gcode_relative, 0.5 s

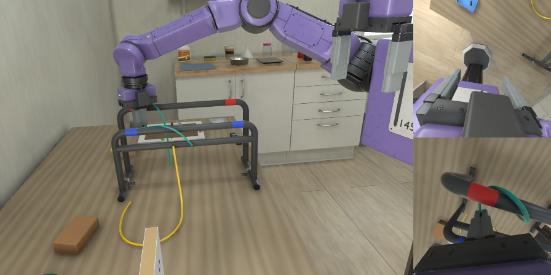R 580 -516 176, 0 0 -100, -98 -20 0, 4. L 291 -44 370, 0 0 -100, 0 -100 0, 94. Base. Camera 721 328 487, -34 -86 -38, -92 39 -4

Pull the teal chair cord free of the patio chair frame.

T1 G91 G1 X-9.3 Y57.1 Z35.8 A-0.2 B0.0 C18.9 S0.2
